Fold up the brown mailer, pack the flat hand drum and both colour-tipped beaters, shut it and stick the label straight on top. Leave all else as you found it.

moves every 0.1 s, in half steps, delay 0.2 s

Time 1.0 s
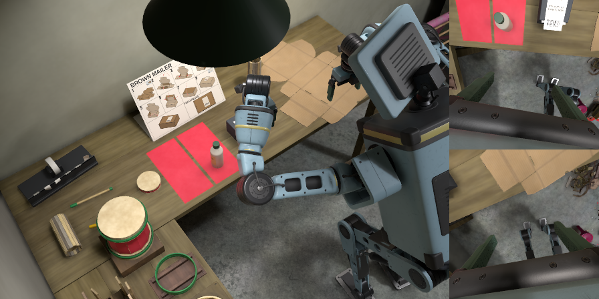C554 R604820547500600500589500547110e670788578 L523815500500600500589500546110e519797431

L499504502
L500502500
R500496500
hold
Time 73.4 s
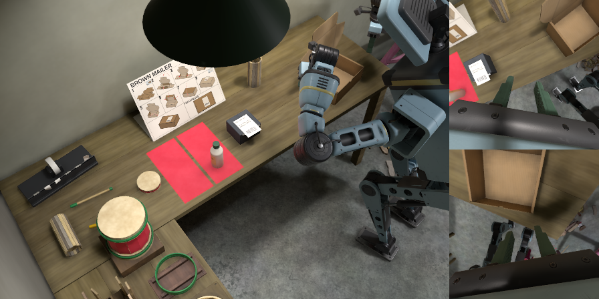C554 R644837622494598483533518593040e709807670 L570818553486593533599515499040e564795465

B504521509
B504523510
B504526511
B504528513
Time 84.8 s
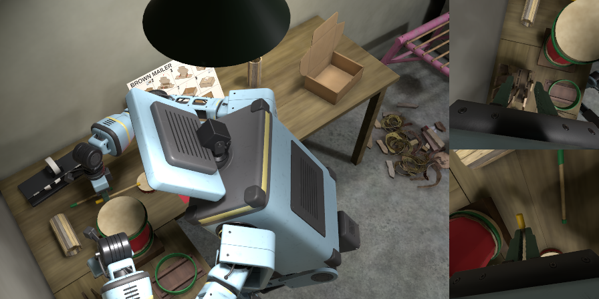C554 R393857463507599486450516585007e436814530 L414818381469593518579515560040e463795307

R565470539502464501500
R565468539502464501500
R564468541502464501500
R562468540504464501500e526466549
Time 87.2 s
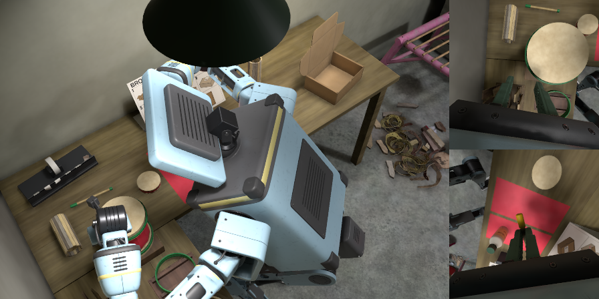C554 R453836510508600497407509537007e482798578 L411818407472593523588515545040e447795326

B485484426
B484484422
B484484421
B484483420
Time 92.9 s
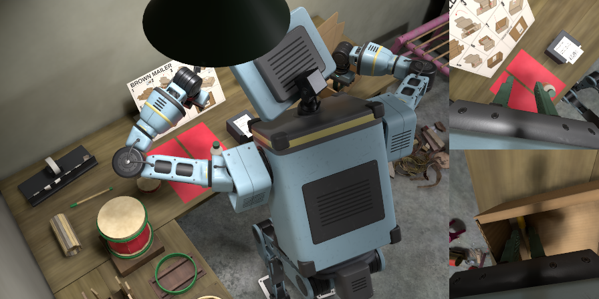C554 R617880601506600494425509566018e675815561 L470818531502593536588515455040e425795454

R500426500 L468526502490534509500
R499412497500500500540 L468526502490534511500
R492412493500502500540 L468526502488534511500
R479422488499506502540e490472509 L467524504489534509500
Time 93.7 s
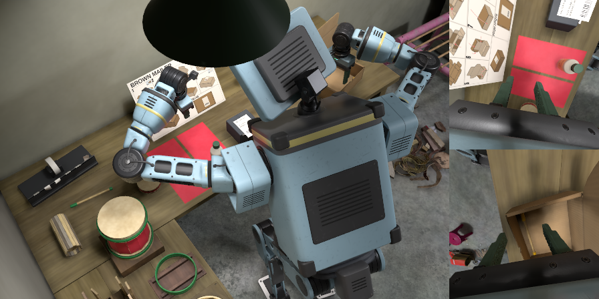C554 R609853596503600495431506572076e674807562 L457828532503598520556515419040e425798455

R413486451503530510500 L468524502489534507500
R412484449503530510500 L468524502489534507500
R412484449501528511500 L470524502490534505500
R412486449501528511500 L469524504490534505500
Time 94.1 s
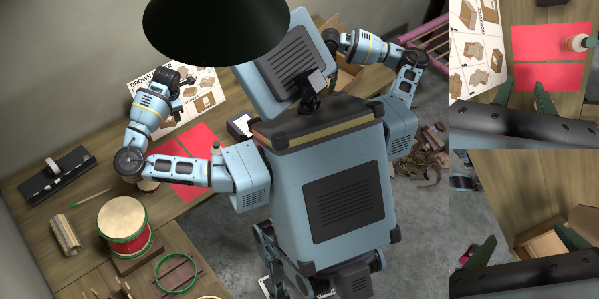C554 R589850585495600497449500586110e666807567 L450833533502599511532510406040e425800456

R412486449501530511500e441494524 L467524504490534505500
R412484449499530510500 L468524502488532504500
R414484449499528510500 L481514500493520502500
R413486451498528512500
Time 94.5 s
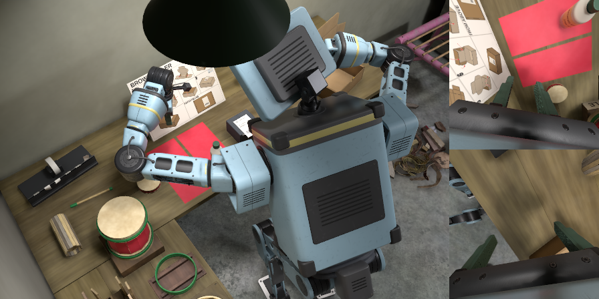C554 R570847574487599500469496595110e653807573 L443839533501600502507502400040e425802459

R414484449498530512500
R412484449496530511500e418490510
R412484449496528511500
R414486449496528511500
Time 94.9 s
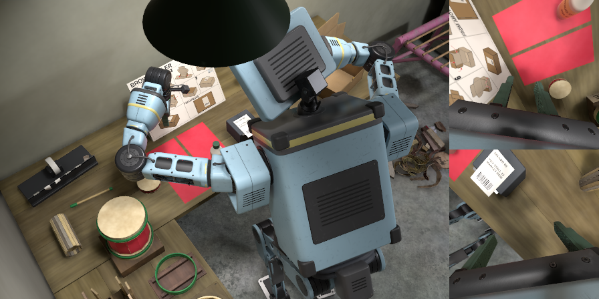C554 R550843563479598502491496600110e637807577 L442840533500600500501500400040e425802460

R414484449498528512500
R419486453498526512500
R452492473497516508500
R484496490499506504500
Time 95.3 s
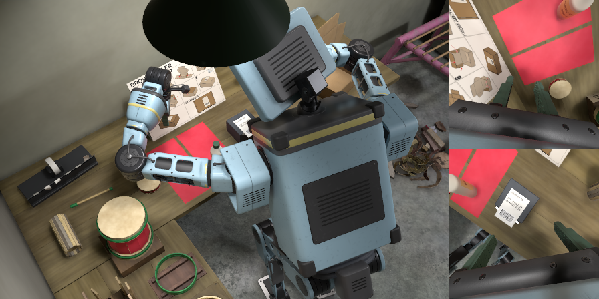C554 R531840552472596505512499599110e618805577 L442840533500600500501500400040e425802460

R500498500
hold
hold
hold
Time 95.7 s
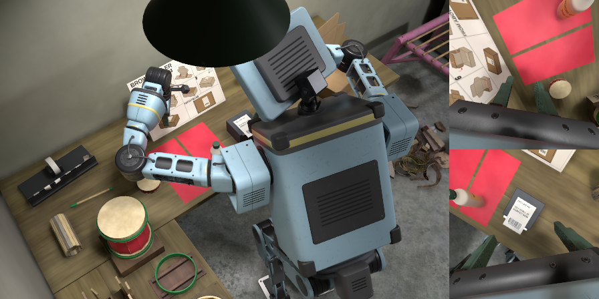C554 R527839550469595505517500598110e612804576 L442840533500600500501500400040e425802460

B502502504
B507506514
B514513528
B520521542
B525527554
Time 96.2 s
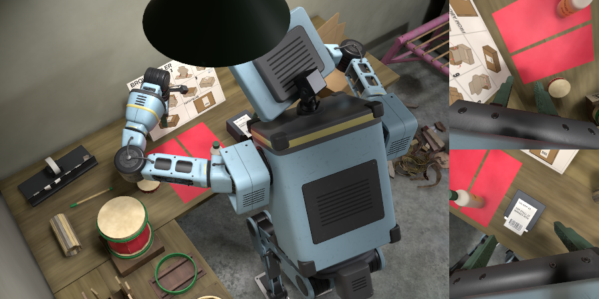C554 R524839550469595505516500599110e608804578 L440839532500600500503500400040e424802458

B530531564
B532533569
B532534570
B532534569
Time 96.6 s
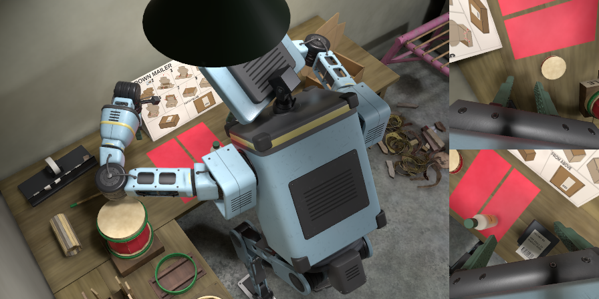C554 R495839546469595500500500600110e573804587 L414839515500600500519500402040e410802440

B530532566
B526527557
B522522547
B516516535
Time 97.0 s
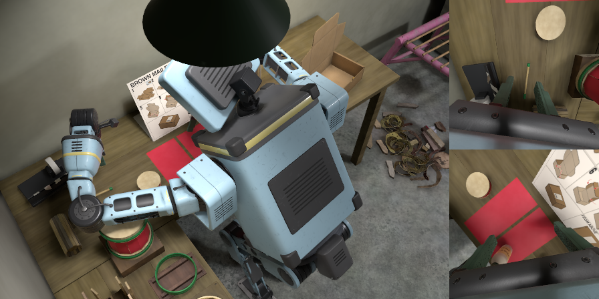C554 R457839534470595493479500598110e526804591 L384840487500600500539500408040e397802412

R502500501 B509509520
hold
hold
hold
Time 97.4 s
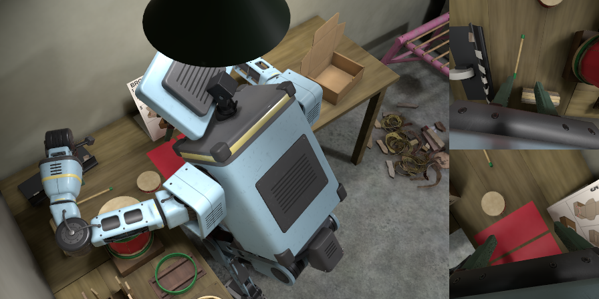C554 R438839524471595490468500595110e501804588 L371840469500600501549500413040e393802397

hold
hold
hold
L500500500
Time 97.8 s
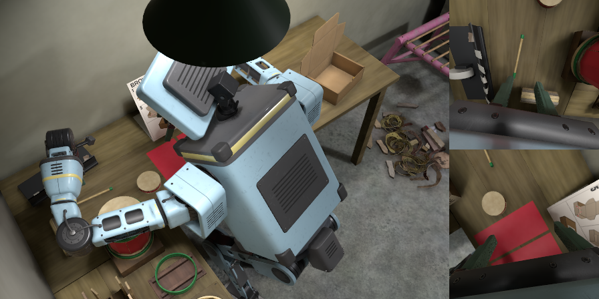C554 R439839525471595490468500595110e501804588 L372840469500600500549500413040e393802397

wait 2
R490518469 L482526504
R477534437 L465552509
R473542425 L457564508500502500500
R473542425 L459558509500502500500
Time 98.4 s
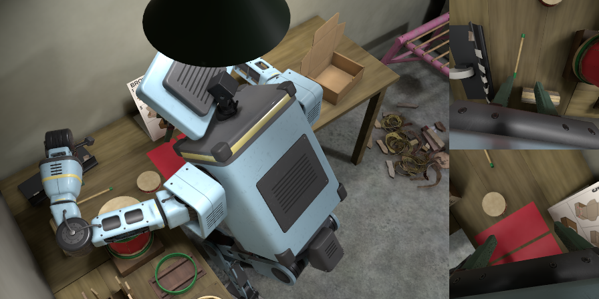C554 R438841522471595490468500595110e499805587 L371842470500600500549500413040e393803397

R474540428 L477536507
R476540428
R477540426e461516442
R477536433e464510443
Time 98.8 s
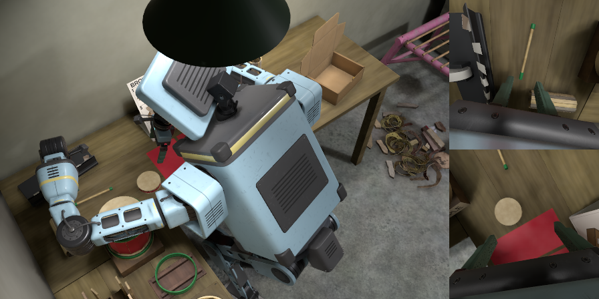C554 R432850506471595490468500595110e488810575 L363853472501600500548500412040e392807401

R485522459
L500500500
R500500500
hold
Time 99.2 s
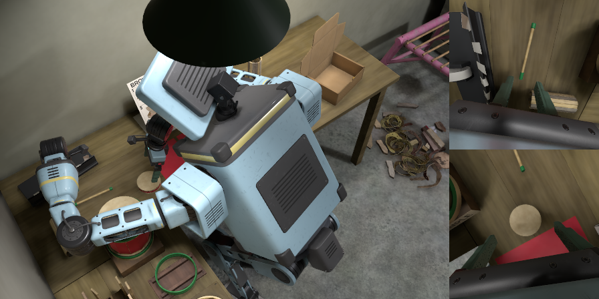C554 R427857492471595490468500595110e480812564 L363853471500600500548500412040e392807400

hold
L500500500e501486498
Le501472496
Le501470496
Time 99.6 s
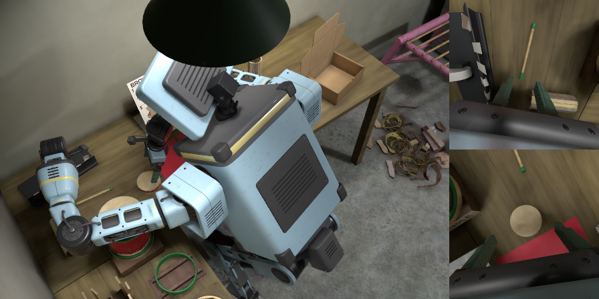C554 R427857492471595490468501595110e480812564 L363853472500600500548500412040e392807400

Le501474498
Le500474500
Le499476502
Le499474502
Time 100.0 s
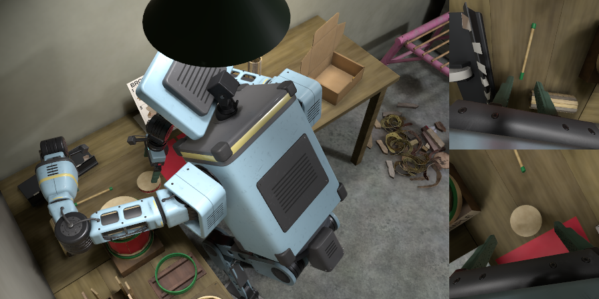C554 R427857492471595490468501595110e481812564 L363853472500600500548500412040e392801400

Le502474501
hold
hold
hold
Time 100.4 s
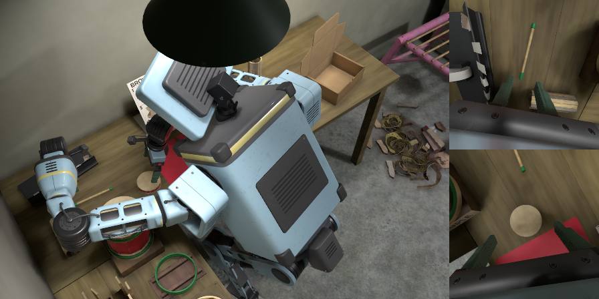C554 R427857492471595490468501595110e480813564 L363853471500600500548500412040e392796400

hold
hold
R486532497 L514540509
R474566495 L526580515e494520511
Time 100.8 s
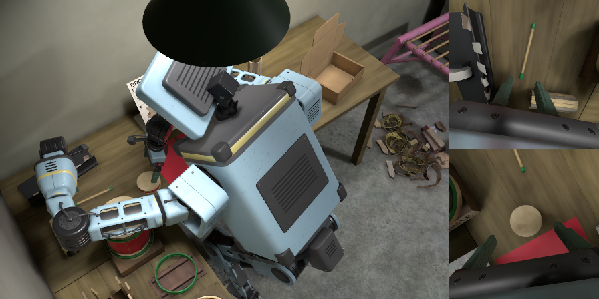C554 R427857492471595490468501595110e481812564 L363853471500600500548500412040e392795400

R472578495 L531598519e493522514
R476568496e498530482 L530586519e494524517
R485550495 L523570512e496522511
R494536498 L513552506
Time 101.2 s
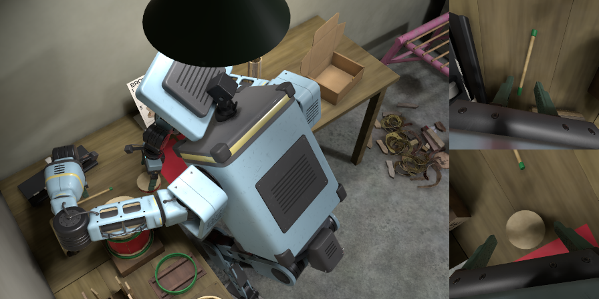C554 R422871492471595490468501595110e480819561 L368870475500600500548500412040e391799402

R500530500 L506544502
R499522502 L499530502
R500514500 L498518499
hold
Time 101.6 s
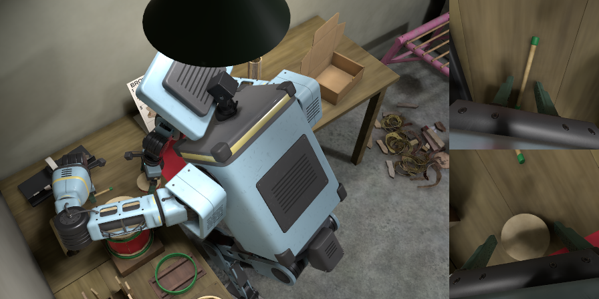C554 R421879491471595490468501595110e480823559 L371881476500600500548500412040e390803405

hold
R502500501502500501497 L500498500500500500497
R500500500502500501497 L500498500500500500497
R500500500500500500497 L500500500500500500497
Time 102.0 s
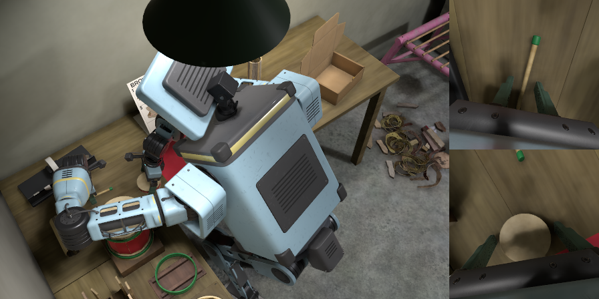C554 R421880491471595490468500595110e480824559 L371882476500600500548500412040e390804405

R500500500500502500497
R500500500500500500497 L500500500500500500497
R500500500500500500497
R500500500500500500497 L500500500500500500497
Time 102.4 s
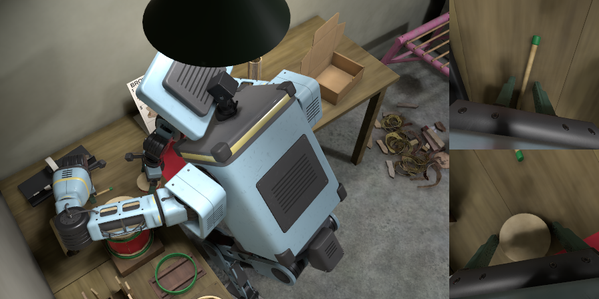C554 R421880491471595491469500595103e480824559 L371882476500600500548500412031e390804405

R500500500500500500497
R500500500500500500497 L500500500500500500497
R500500500500500500497
R500500500500500500497 L500500500500500500497
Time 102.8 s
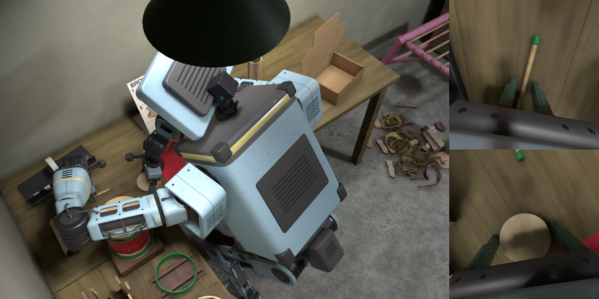C554 R421880491471595490468500595097e480824559 L371882476500600500548500412025e390804405

R500500500500500500497
R500500500500500500497 L500500500500500500497
R500500500500500500497
R500500500500500500497 L500500500500500500497
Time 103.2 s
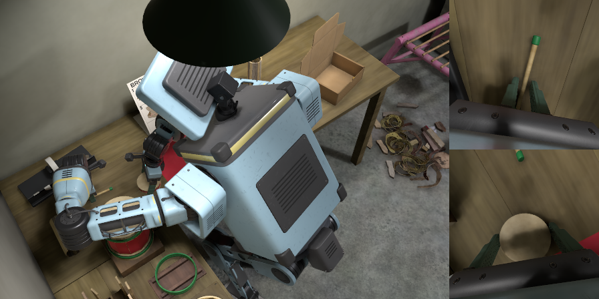C554 R421880491471595490468500595091e480824559 L371882476500600500548500412019e390804405

R500500500500500500497
R500500500500500500497 L500500500500500500497
R500500500500500500497
L500500500500500500497
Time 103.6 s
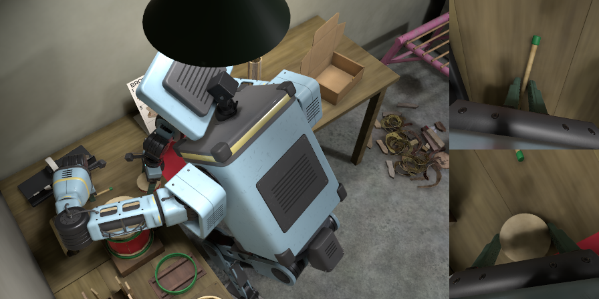C554 R421880491471595490468500595085e480824559 L371882476500600500548500412013e390804405

R500500500500500500497
R500500500500500500497 L500500500500500500497
R500500500500500500497
R500500500500500500497
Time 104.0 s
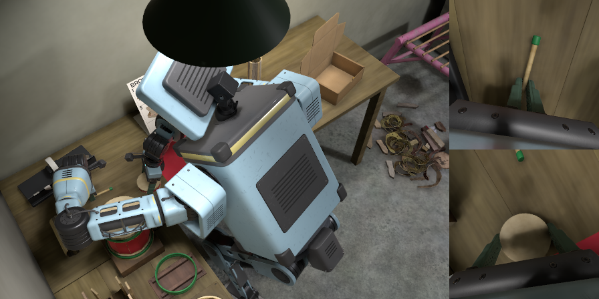C554 R421880491471595490468500595085e480824559 L371882476500600500548500412008e390804405

R500500500500500500497
R500500500500500500497
R500500500500500500497
R500500500500500500497
R500496500500500500497 L500496500
R502476501500500500497 L502474501
R503452503500504500500 L504448501
R506428513500514500500 L508422507
R511416523500524500500e500454517 L516408514e502464501
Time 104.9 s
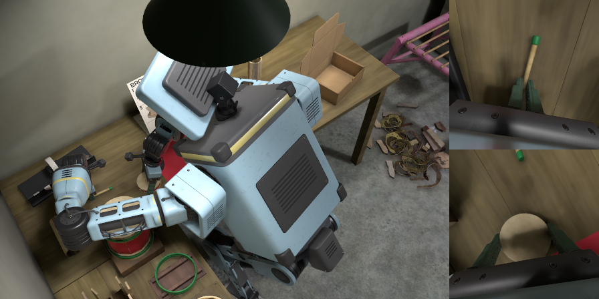C554 R421878491471595490468500595084e480823559 L371880476500600500548500412008e390803404

R514414532500530500500e503450522 L524406521500498500500e500460506
R519420538500532500500e507456523 L533414526500496500500e499466515
R524434548500532500500 L545428536498490499500e495472526
R529448557500534500500e512480521 L556440547498486499500e493472538
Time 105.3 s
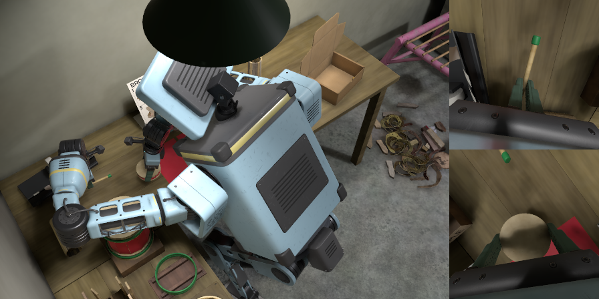C554 R423860496469595495484500599084e480814563 L374861479500600501548501413008e391796404

R532464566500534500500e527486545 L565458556500482500500e494474549
R536476574500534500500e535486552 L572466561500478500500e495474558
R539478577500534500500e539488552 L577466565501476498500e497474564
R541480578500536500500e542490550 L578466567501476498500e499472571
